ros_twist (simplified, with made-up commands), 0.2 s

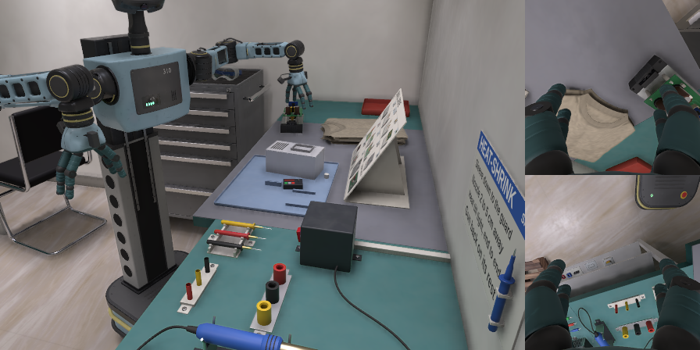R 379 -424 219, 0 0 -100, 0 100 0, 112, tips 19 -66 131, 19 66 131, -19 66 131, -19 -66 131. L 285 601 164, 6 9 -99, -91 41 -1, 112, tips 19 66 131, 19 -65 131, -19 -65 131, -19 65 131. Base. Camera 1188 -839 602, -55 72 -42, 80 60 -2

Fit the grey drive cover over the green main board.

right_twist: {linear: {x: 0.001, y: -0.002, z: -0.001}, angular: {x: 0.00, y: 0.00, z: 0.00}}
right_gripper: {position: 0.112}
right_thumb: {thumb_x: 0.000, thumb_y: 0.000, thumb_z: 0.000}
right_index: {index_x: 0.000, index_y: 0.000, index_z: 0.000}
right_middle: {middle_x: 0.000, middle_y: 0.000, middle_z: 0.000}
right_ring: {ring_x: 0.000, ring_y: 0.000, ring_z: 0.000}
left_twist: {linear: {x: 0.124, y: -0.201, z: 0.002}, angular: {x: -0.04, y: 0.04, z: -0.62}}
left_gripper: {position: 0.112}
left_thumb: {thumb_x: 0.000, thumb_y: 0.000, thumb_z: 0.000}
left_index: {index_x: 0.000, index_y: 0.000, index_z: 0.000}
left_middle: {middle_x: 0.000, middle_y: 0.000, middle_z: 0.000}
left_ring: {ring_x: 0.000, ring_y: 0.000, ring_z: 0.000}
cmd_vel: {linear: {x: 0.000, y: 0.000}, angular: {z: 0.00}}
